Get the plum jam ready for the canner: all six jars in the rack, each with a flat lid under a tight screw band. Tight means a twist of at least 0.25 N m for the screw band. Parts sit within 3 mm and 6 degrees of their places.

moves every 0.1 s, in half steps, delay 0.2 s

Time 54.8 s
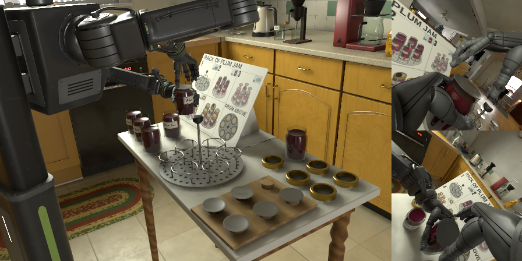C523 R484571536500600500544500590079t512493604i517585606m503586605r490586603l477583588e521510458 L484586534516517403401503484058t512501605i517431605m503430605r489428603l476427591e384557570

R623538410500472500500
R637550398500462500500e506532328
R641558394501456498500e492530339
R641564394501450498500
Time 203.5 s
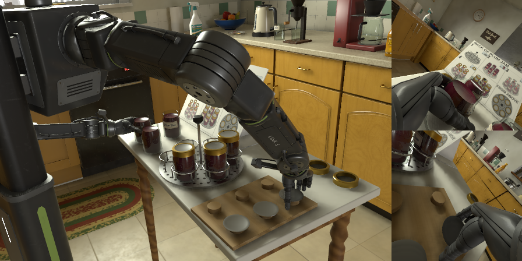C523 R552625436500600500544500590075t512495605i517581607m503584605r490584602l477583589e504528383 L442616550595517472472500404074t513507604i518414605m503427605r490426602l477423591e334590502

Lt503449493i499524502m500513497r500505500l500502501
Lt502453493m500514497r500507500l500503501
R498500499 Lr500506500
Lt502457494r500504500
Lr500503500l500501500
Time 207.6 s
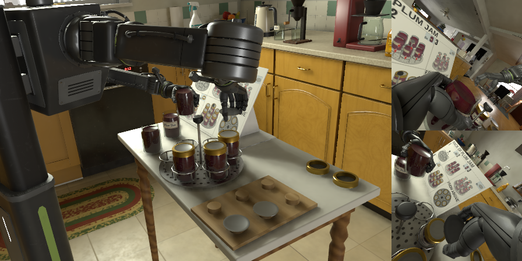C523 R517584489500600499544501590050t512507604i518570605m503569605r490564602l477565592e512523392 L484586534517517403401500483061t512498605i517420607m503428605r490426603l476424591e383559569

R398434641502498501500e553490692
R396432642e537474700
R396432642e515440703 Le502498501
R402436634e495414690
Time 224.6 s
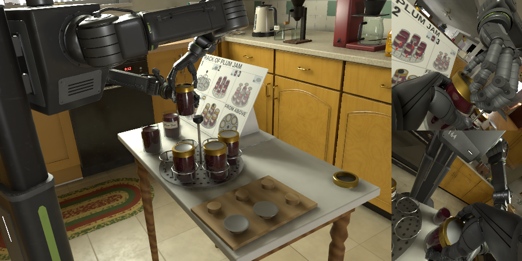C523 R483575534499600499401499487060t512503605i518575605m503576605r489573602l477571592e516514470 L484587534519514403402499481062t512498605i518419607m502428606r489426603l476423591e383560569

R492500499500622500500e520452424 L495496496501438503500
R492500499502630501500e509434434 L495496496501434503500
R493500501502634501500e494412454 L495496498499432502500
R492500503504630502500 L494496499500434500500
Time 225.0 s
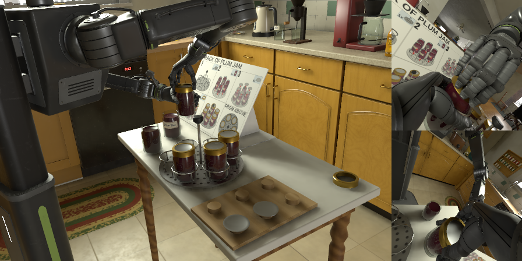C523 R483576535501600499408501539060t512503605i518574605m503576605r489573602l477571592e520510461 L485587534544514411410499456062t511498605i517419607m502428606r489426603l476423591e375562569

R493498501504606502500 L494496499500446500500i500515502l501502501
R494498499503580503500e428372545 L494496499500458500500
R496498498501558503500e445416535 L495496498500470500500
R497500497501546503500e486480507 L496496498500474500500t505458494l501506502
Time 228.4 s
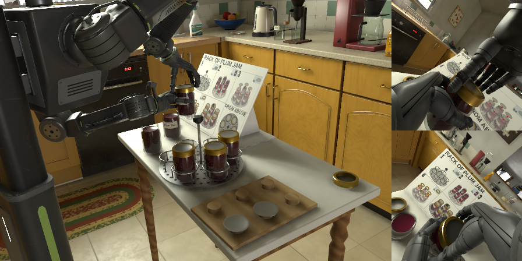C523 R483576537500600499574500568080t514493604i518584605m504586605r489584602l477580590e503486477 L486587537598515511512498401062t513498605i517419607m502428606r489426603l476424591e374597516

R499496493504364502500e560554400 L498496499500550500500
R499496493504372502500e538538425 L496496500500548500500
R500496496504384502500 L496496500500544500500
R502494501506396501500 L495498502500538500500
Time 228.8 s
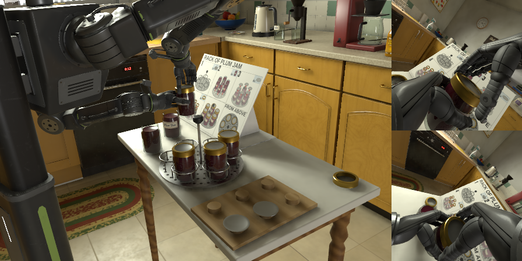C523 R482577536500600498511502599081t513492604i518586605m504586605r489586602l476585587e517496460 L486587536598515486487498401062t513498605i517419607m503428606r489426603l476424591e368594528

R503492503506400501500 L497496501500538500500
R503492503505398502500 L497498501500538500500
R502494501503390503500 L497498501500540500500
R501496498502380505500e511596525 L497498501500544500500
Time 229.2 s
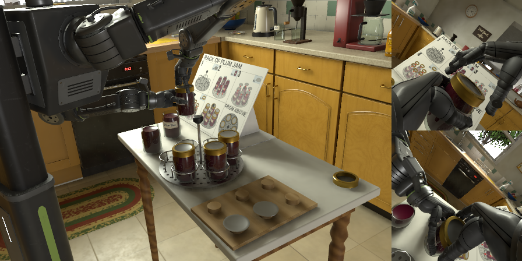C523 R483576535501600498455502589081t513492604i518586605m504586605r489586602l476585587e519499454 L486587535593515466466498406062t513498605i517419607m503428606r489426603l476424591e365589539

R499496497502370505500 L497498501500546500500
R499496497500366504500e481558577 L497496503500548500500t500457493r501507500l501502501
R498496499501372503500 L497498503500546500500
R498496499501390503500e467516584 L497496503500540500500
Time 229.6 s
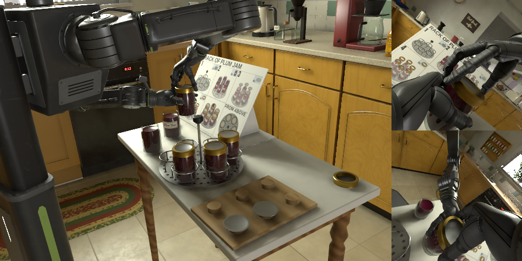C523 R484576535501600498411502546081t513492604i518586605m504586605r489586602l476585587e522513457 L486587534583515446445498416062t513498605i517419607m503428606r489426603l476424591e363583550

R498498499499416502500e468498573 L497496503500530500500
R499498497500448500500
L496496500500510500500
L496498498
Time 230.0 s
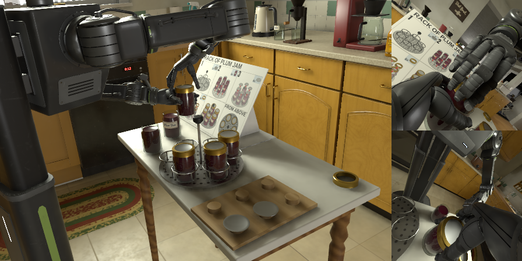C523 R484576535500600499400499491081t513492604i518586605m504586605r489586602l476585587e518517468 L486587534570514430430498429062t512498605i517419607m503428606r489426603l476424591e365574559

hold
hold
hold
hold
L498496499502500501500
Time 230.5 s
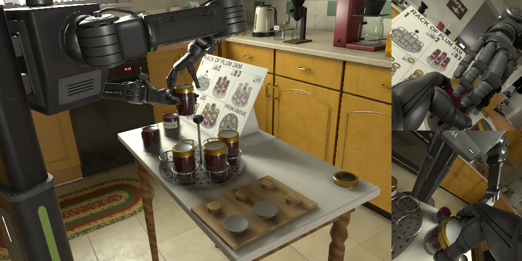C523 R484576535500600499401500483081t513492604i518586605m504586605r489586602l476585587e516516471 L485587534568514428428498431062t512498605i517419607m503428606r489426603l476424591e365572561

R500500496 L499496497
hold
R500500496
hold
L499498497
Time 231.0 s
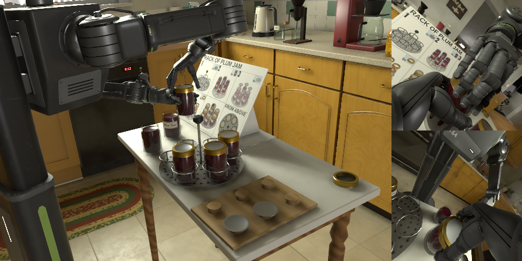C523 R484576535500600499401500484081t513492604i518586605m504586605r489586602l476585587e516516471 L485587535568515428428498431062t512498605i517419607m503428606r489426603l476424591e366572561

Li501515502l500504501
hold
Rt499502501i499501500m500499500r500499500
Rt499506500i499497500m500495500r500496500l501497502
R499496497t500505500r500496500
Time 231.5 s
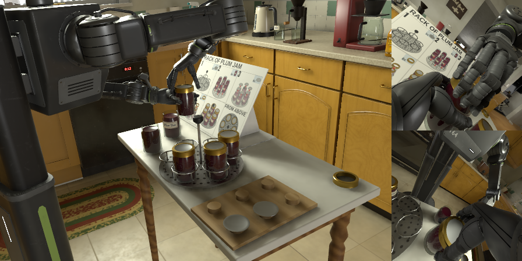C523 R484576535500600499401500484081t513492604i518586605m504586605r489586602l476585587e516516471 L485587534568515428428498431062t512498605i517418606m503428606r489426603l476424591e366572561

Rt500502500i500498500m500495500r500495500l501496502
Ri500503499m500495500r500495500l500495502
Ri500507498m500495500r500495500l500495502
Rt500495499m500495500r500495500
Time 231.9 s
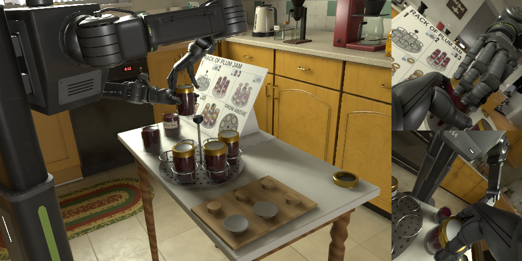C523 R484576535500600499401500484071t513497604i517581607m504581605r490582602l477581589e516516471 L485587534568515428428498431062t512498605i517418606m503428606r489427603l476424591e366572561

Rt500502500i500503499m500499500r500499500l500501500
Rt500516503i500493502m500496500r500501500
Rt501532501i500485502m500492499
Rt502537498i500483502m500489499 Lr500506500l501502501
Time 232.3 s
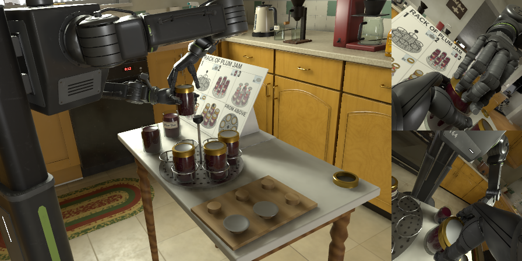C523 R484576535500600499401500483074t513494605i517585606m504578605r490576602l477577591e516516471 L485587534568515428428498431062t512498605i517418606m503428606r489427603l476424591e366572561

Rm500488499
Ri499485501
Lr500506500l500504501
R497498497500512500500t501532496r500499500 L499498497500492500500
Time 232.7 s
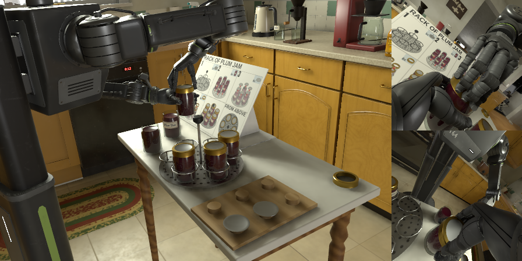C523 R484576535500600499401500483061t513505607i518579607m503578605r490578602l477578590e516516471 L485587534568515428428498431062t511498605i517418607m503428606r489426603l477423591e366572561

R497498497500532500500 L497498497500480500500l500502501
R495498496500562500500e519488456 L498498495500462500500e485554445
R495498496501590498500 L496498494500444500500
R495498498501610498500e523466427 L496496494500430500500l500506502e493590388
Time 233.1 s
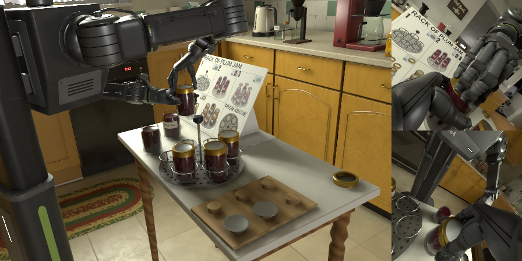C523 R484576535500600499401500488061t513504607i518578607m503577605r490577602l477578590e517516470 L485587535570514430430498429062t511498605i517419607m503428606r489426603l477424591e365573560

R495498498502620501500 L495496496500422500500
R494498499502624501500e507436444 L495496498500420500500
R493498501502624501500 L495496498500418500500t502457493l501503501
R492498503504614502500e476394490 L495496498500424500500e541556357
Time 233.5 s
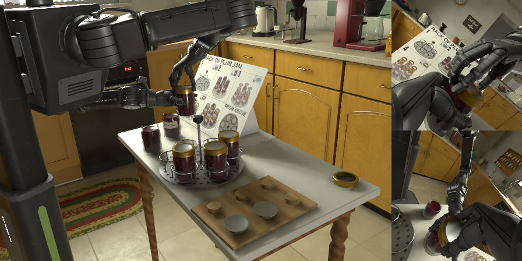C523 R483576534502600498408502539061t513504606i518578607m503577605r490577602l477578590e521512459 L486587535588515455455498411062t511498605i517418607m503428606r489426603l476424591e363585546

R491498500504600502500e461390514 L495496498500434500500
R491498500503586503500e460410522 L495496498500442500500
R491498500501570503500e478454514 L495496498500452500500
R493498501501552503500e497494503 L495496498500464500500
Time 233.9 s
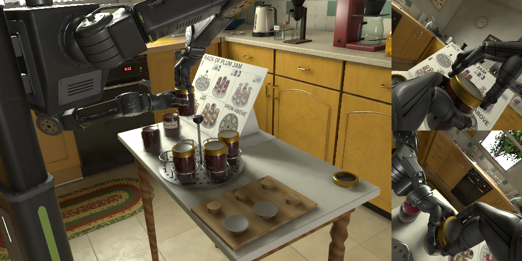C523 R483577535502600498449502586061t513504606i518578607m503577605r490577602l477578590e518497456 L486587536599515492492498400062t512498605i517418607m503428606r489426603l476424591e368595524

R496498500502538501500 L496496498500474500500
R497498501502530501500e515528491 L499496497500480500500
R497498501503524499500 L498496499500484500500
R496498500501522498500e513532495 L496496498500486500500
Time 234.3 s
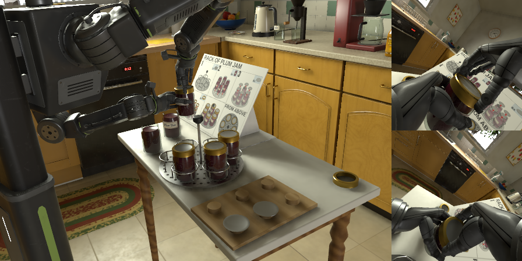C523 R482576535500600498478502598060t512504606i518578607m503577606r490577602l477578590e516492457 L486587536598515513514498401062t511498605i517419607m503428606r489426603l477424591e374597514

R496498500501524498500 L496496498500488500500
R496498500500532500500
R497498501500534500500 Lt503457493l500504501
R497498501500530500500
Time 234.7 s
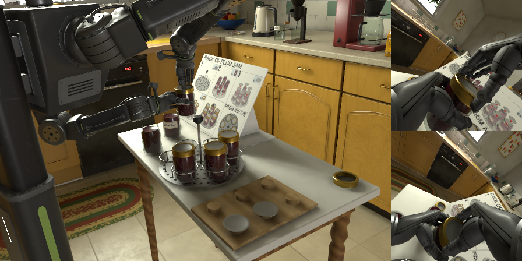C523 R482576535500600499491501600060t512504606i518578607m503577606r490577602l477578590e518496456 L486587537597515521522498402062t511498605i517419607m503428606r489426603l477424591e376597511

R497498501501524498500
R497498501503520499500 Ll500501501
R497498501502518501500
R497498501500516500500
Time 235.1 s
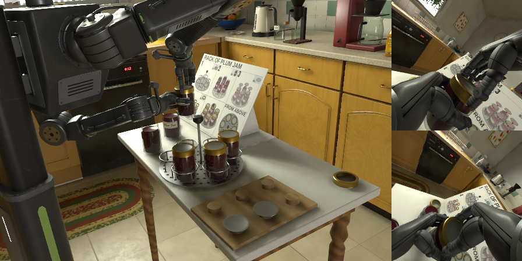C523 R482576535500600499507501600060t512504606i518578607m503577606r490577602l477578590e519499457 L486587537596515523524498403062t511498605i517419607m503428606r489426603l477424591e377597510

R497498501500518500500 Lt504457493l500505502
R497500501501528498500t504533497i498487501m501488499
R497500501501536498500
R497500501501542498500 Li500515502l500503501
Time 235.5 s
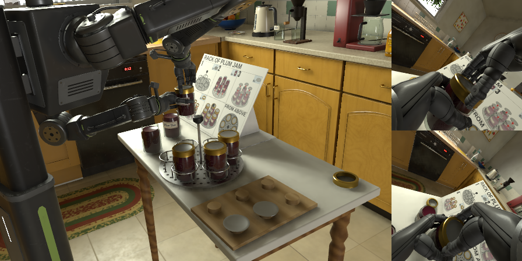C523 R482576536500600499517501599060t512504606i518578607m503577606r490577602l477578590e519500458 L486587537596515523524498403062t512498605i517419607m503428606r489426603l476424591e377597510

R497500501500544500500
R497500501500546500500
R497500501500542500500e487500534
R496498498500496500500t509533497 L498496499500500500500
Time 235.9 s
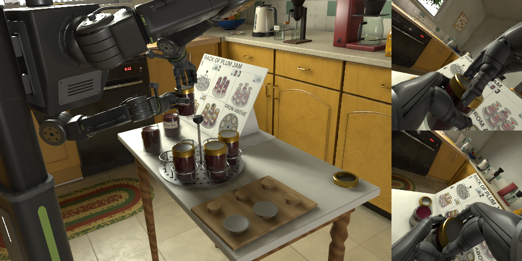C523 R482576536500600499536501593061t510504606i517577607m504577606r490577602l477578590e518501461 L486587537596515523523498403062t512498605i517418606m503428606r489426603l476424591e377597510

Rt513533497
R499498497
hold
L498498499
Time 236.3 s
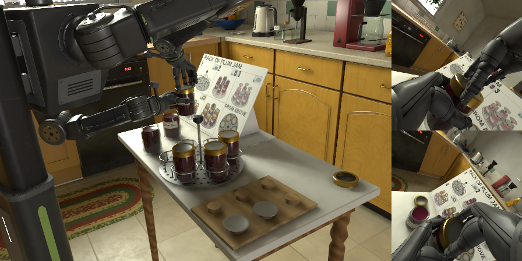C523 R482576536499600499542501591061t508504606i518577607m504577606r490577602l477578590e518501462 L486587537596515522522498403062t512498605i517418606m503428606r489426603l476424591e377597510

hold
R496500500500512500500t510534497i497488501
R497498501501524498500
R497498501501534498500
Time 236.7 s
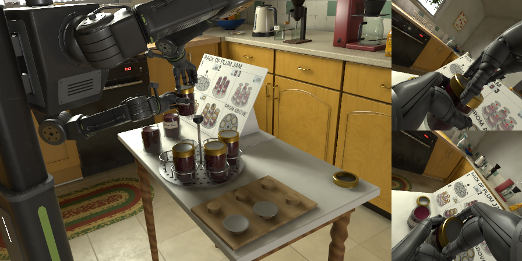C523 R482576536499600499539501592061t511504606i518577607m504577606r490577602l477578590e518501461 L486587537597515522522498403062t512498605i517418606m503428606r489426603l476424591e376597510

R497498501501538498500
R497498501500534500500t513534496m499488498 L496496500500496500500
R496498498500496500500 L498498499500498500500
Rt516534496
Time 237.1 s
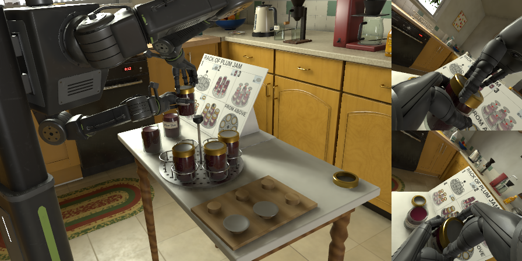C523 R482576536500600499550501587061t508504606i518577607m505577606r490577602l477578590e517502464 L486587536597515521521498402062t512498605i517418607m503428606r489426603l476424591e376597510

Rt506531496
Rt501529497m500487499
Rt498529497 L496498500
R498498499t498523498i499491501m501490499
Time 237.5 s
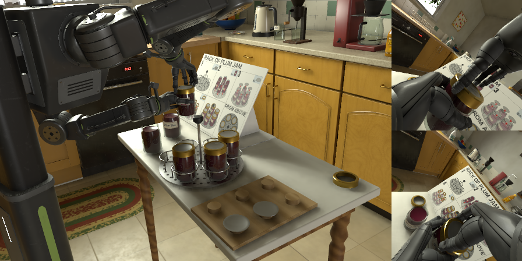C523 R482576536499600499549501587056t521508607i516576608m503577605r489577602l477578590e517502464 L486587536597515521521498402062t512498605i518419607m503428606r489426603l477424591e376597510

Rt500509500i500497501m500496500
Rt501500500i500501500m500501500
Rt501499500i500501500m500501500r500502500l500501499
Rt500499500i499501500m500502500r500503500l500502499
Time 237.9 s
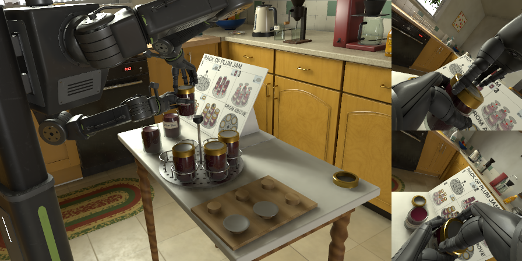C523 R482576536499600499548501588058t520506607i517576608m503578606r489577602l477578590e517502464 L486587536597515521522498402062t512498605i518419607m503428606r489426603l477424591e377597510

Rl500503499
hold
hold
hold
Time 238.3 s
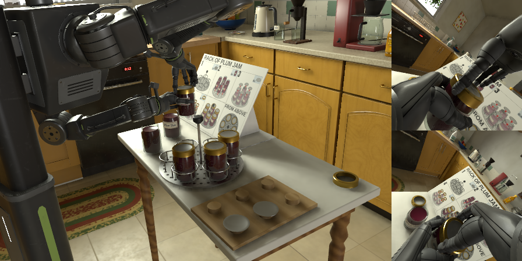C523 R482576536500600499549501587062t521505607i516579607m503580606r489579602l477579590e517502464 L486587536596515522522498403062t512498605i517419607m503428606r489426603l476424591e377597510

R498498499500492500500
R499498497500482500500
R500498496500468500500e505494478
R500500496501456498500i500499500
R500500496501448498500
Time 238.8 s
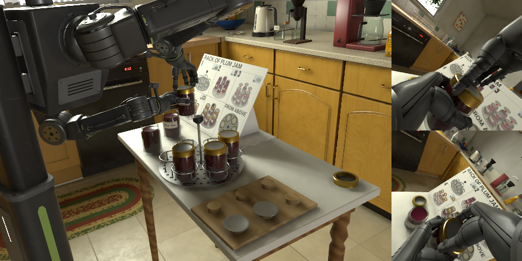C523 R482576536499600499546501589062t521504607i516579607m503580606r489580602l477581589e518502463 L486587537596515522522498403062t512498605i517419607m503428606r489426603l476424591e377597510

R500498496503444499500
R501498494502448501500t498501500
R500498496502456501500t497502500 Lt502457493r501505499
Ri501499500
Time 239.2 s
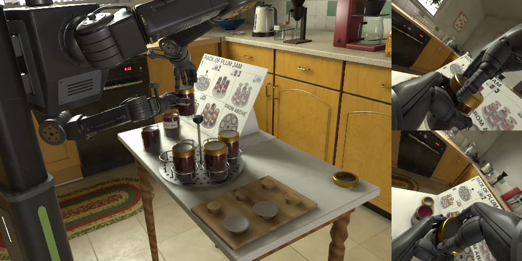C523 R483576536500600499523501597063t522503606i516578607m503580606r489580602l477581589e519501458 L486587536596515522523498403062t512498605i517419607m503428606r489426603l476424591e377597510

R499498497500484500500t497503500
L497496501r501507500
Rt497504500
Rt497505501
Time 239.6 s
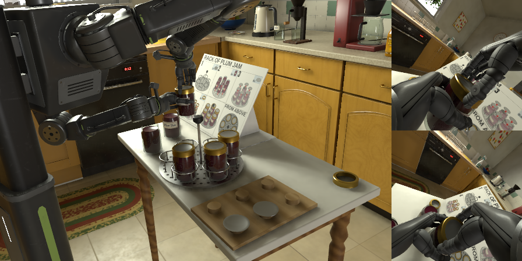C523 R483576535500600500504500600063t521503606i516579607m503580606r489580602l477581589e520501455 L486587536596515522523498403062t512498605i517419607m503428606r489426603l476424591e377597510

hold
Rt493497500i502508498m500499499r500498500l500498501
R496502498t491492499m500496500r500495500l500496502
R495502496t493491498i501507498m500495500
Rt497500500i500501500m500499500r500501500l499500500
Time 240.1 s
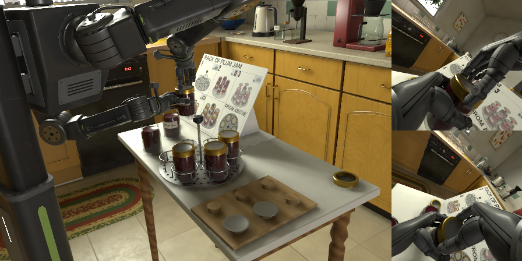C523 R483576535500600500503500600064t520503607i517580607m503580605r489579602l477581590e520501455 L486587536596515522523498403062t512498605i517419607m503428606r490426603l476424591e377597510

Rt500519501i500492502m500495500l500501499
Rt501535499i499484502m501491499r500502500
Rt502536496i499483502m501489499l500501500
Rt501531496i499484502m501487499
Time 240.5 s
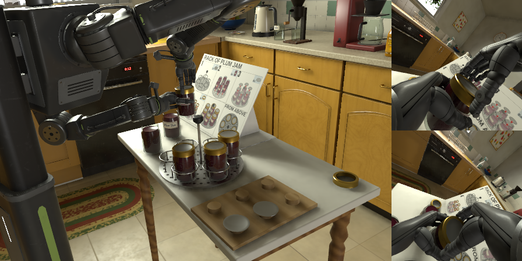C523 R483577535500600500503500600066t513502606i518583606m503579605r489578602l477578590e520501455 L486587536596515522522498403062t512498605i517419607m503428606r490426603l476424591e377597510

Rt501531495m500486499r500499500 L498498499500502500500
hold
Rl500499500
hold
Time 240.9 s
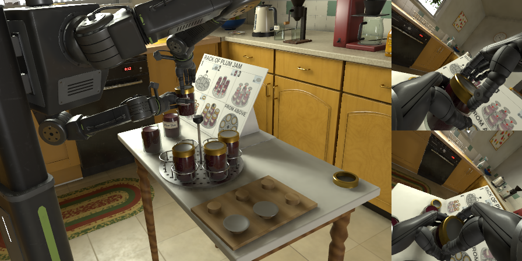C523 R483577535500600500503500600061t513506607i517580607m503579605r489578602l477579590e520501455 L486587536597515521522498402062t512498605i517419607m503428606r490426603l476424591e377597510

L496496498
R496500498498506499500e497494507
R496500498500518500500e498500510
R496500500500532500500
R497500501500540500500
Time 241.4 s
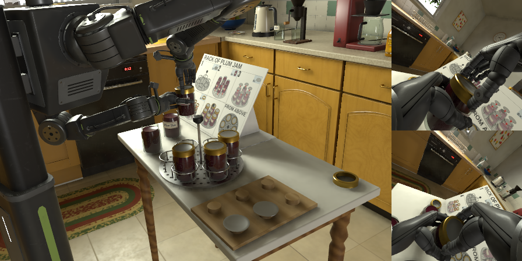C523 R483577535500600500504500600061t513506606i517580607m502579605r489577602l477578590e520501455 L486587536597515521522498402062t512498605i517419607m503428606r490426603l476424591e376597510

R497500501500544500500
R497500501501546498500t508532496i499486501 Lt502457493r500506500l501503501
R498500499501544498500
R498500499499536497500t515532496r500495500
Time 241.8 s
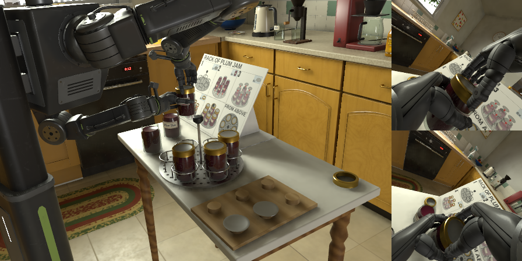C523 R483577535500600500523500597061t506506606i519579607m504579605r489578602l477578590e520502457 L486587536597515520521498402062t512498605i517419607m502428606r490427603l476424591e376597511

R496498498500494500500t518533496i496487501m498485499 L498498499500500500500
Rt520533496r500495500 L498496499
Rt521533496i494486501r500498500
Rt519534495r500502500
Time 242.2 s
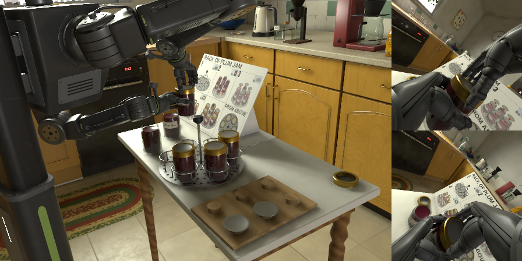C523 R482577535500600500533500594060t505506605i521578607m503579605r489576602l477578590e519503460 L486587536597515519519497402062t511498605i517419607m502428606r489427603l477424591e376597511

hold
R496500500 L500498500t502469498i500510502m501508499r501504500
Rt517534495i495486501m500487499r501496500 Lt500491501i500503501m500502500r500501500l500501500
Lt500501500i500499500m500499500r500499500l500499500
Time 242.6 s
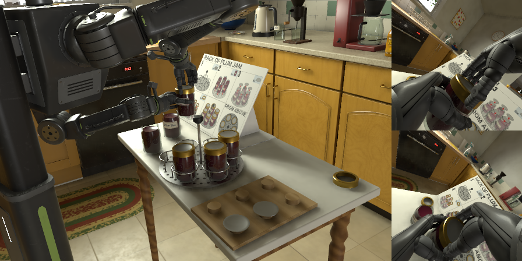C523 R483577535500600501527499596061t510505606i520578607m502579605r489577602l477578590e520503458 L486587536597515518518497402062t511498605i517419607m502428606r489426603l477424591e375597511

Li500499500m500499500r500498500l500499499
Rt511534494i496486501m502489499r500503500 Lt501499501i500499500m500498500r500498500l500497499
Rt502534495 Lt501499501m500497500r500497500l500497499
Rt498533495 Lt501503500i500499500m500491499r500491500l500495498
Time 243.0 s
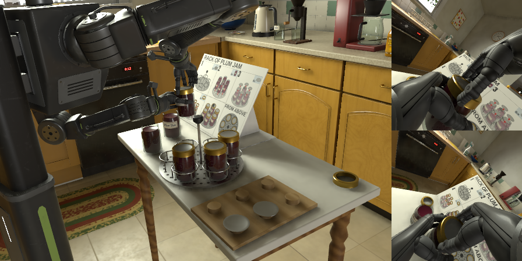C523 R483577535500600500528500596060t522505606i516579607m501576606r490573602l477578590e520503458 L486587536597515519519498402069t510503604i517416606m502427607r489425603l477424591e375597511

Rt496533495i500486501r500497500 Lt503505499i501497499m500485499r500490499l500491495
L498500499t503505499i501496499m501487499r500490499
Rt495533495i501487501m503491499 Lt503505499i501496499r500493499l499493496
Rt494533495r500503500 Lt502503499i501496498
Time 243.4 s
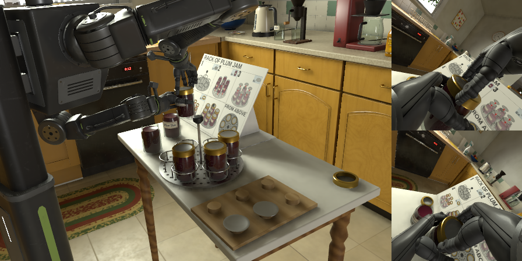C523 R483577535500600500528500596060t522505606i515579607m501576605r489575602l477578590e520503458 L486587536597515519520498402081t512509603i517414605m502415606r489415603l477417589e376597511

Lt500499500i500497499l499496498
Rt495533495i501487501m502490499 Li500497499
Rr500497500 Li500498500
hold
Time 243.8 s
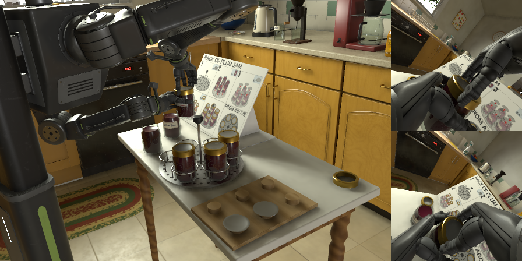C523 R482577535500600500529500596061t517505606i516579607m503577605r489577602l477578590e520503458 L486587536597515520520498402081t514511603i518411604m503411606r489410602l477413586e376597511

Li500501500
Rm501488499r500503500
hold
Rr500501500
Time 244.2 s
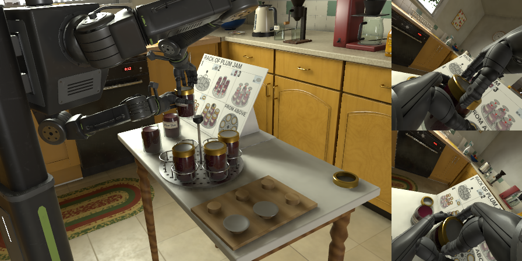C523 R482577535500600500529500596061t514505606i518579607m503578606r489575602l477578590e520503458 L486587536597515520520498402081t513510603i518411604m503411606r489410602l476412586e376597511

Rr500495500
hold
Rr500499500
Rt500534495r500503500
hold
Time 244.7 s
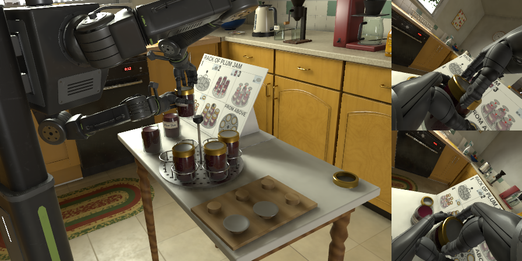C523 R482577535500600500529500596061t513505606i518579607m503578606r489574602l477578590e520503458 L486587536597515520520498402081t513510603i518411604m503411606r489410602l476412586e376597511

Ri499488501r501500500 L490498498
Rr501495500 L459498493
R495498491500494500500 L421500485
R485502465497476501500r499500500e507492470 L378504479500506500500e376498509
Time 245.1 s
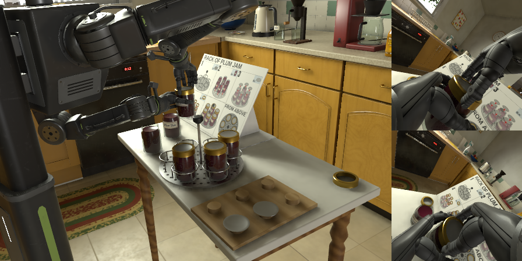C523 R482577535500600500529500596061t513505606i518579607m503578606r489577602l477578590e520503458 L486587536597515520520498402081t513510603i518411604m503411606r489410602l476412586e376597511

R474510434495450502500t501534495r500503500e512490444 L348512477500514500500e337482527
R466516409492422503500e515492421 L336532480502532501500e305456561
R463518401489406504500r500498500e517506411 L341550484504544502500e301430585
R467516411489410504500r500495500e514516423 L369562490504548502500
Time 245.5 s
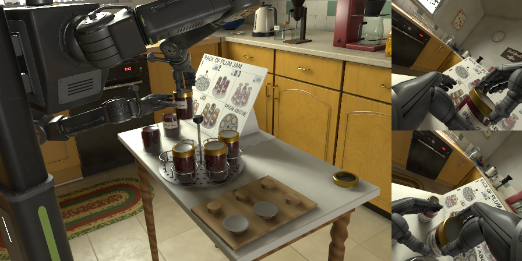C523 R481578530499600498514502599061t513505606i518579607m503578606r490576602l477578590e521503455 L468588533598516516516498401081t513510603i518411604m503411606r489410602l476412586e360597511

R474510430492422503500e511522439 L399564497502544501500e371426564
R477508442493432501500r500501500e509526456 L428560499501540498500e400452469
R481508450493438501500t502534495r500503500e508526466 L447554501501536498500e432482332
R482508453493444501500 L458550501503526499500e497502210
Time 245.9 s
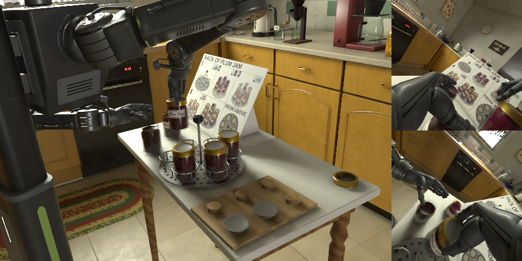C523 R476581516500600493469507595061t513505606i518579607m503578606r489575602l477578590e523505443 L449597531598516493493500400081t513510603i518411604m503410605r489410602l476412586e333587523

R483506455496452500500r500497500 L453560503502516505500e544498198
R485506459496456500500 L450566504502508510500e561490271
R486506463494460499500 L455564504500506509500e551490369
R486508468495460498500m500488498r500502500 L468554503499506502500e533496440
